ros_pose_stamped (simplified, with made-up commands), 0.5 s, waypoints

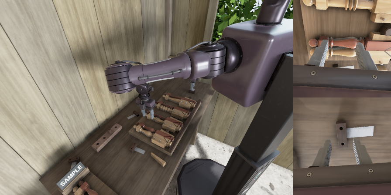R 540 -176 861, 1 0 -100, 58 -81 1, 40. L 346 347 927, -10 -6 -99, -87 -49 11, 52. Base. Camera -259 608 1546, 74 -32 -59, -43 -90 -6
right_pose: {position: {x: 0.5405, y: -0.1758, z: 0.8611}, orientation: {x: 0.953, y: 0.304, z: 0.002, w: 0.002}}
right_gripper: {position: 0.0405}
left_pose: {position: {x: 0.3455, y: 0.3471, z: 0.9275}, orientation: {x: 0.862, y: -0.503, z: -0.027, w: 0.049}}
left_gripper: {position: 0.0516}
base: {forward: 0.0000, left: 0.0000, turn_left: 0.000}

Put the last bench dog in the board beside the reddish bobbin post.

right_pose: {position: {x: 0.5405, y: -0.1757, z: 0.8612}, orientation: {x: 0.952, y: 0.305, z: 0.003, w: 0.003}}
right_gripper: {position: 0.0378}
left_pose: {position: {x: 0.3994, y: 0.5300, z: 0.9246}, orientation: {x: 0.866, y: -0.500, z: -0.008, w: 0.014}}
left_gripper: {position: 0.0392}
